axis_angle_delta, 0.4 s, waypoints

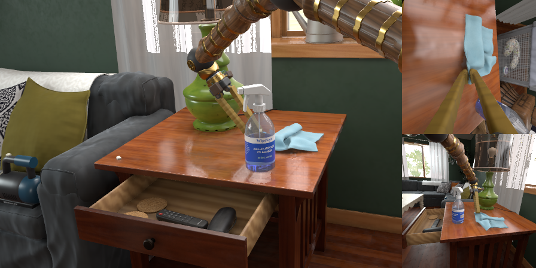R 729 730 679, 1 -59 -81, -2 -81 59, 3. Camera -645 274 1188, 85 41 -33, 41 -91 -7

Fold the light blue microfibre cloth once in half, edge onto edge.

position: -0.3 5.5 -0.5; rotation: 0.14 -0.87 -0.47 2.5; gripper: 0.0
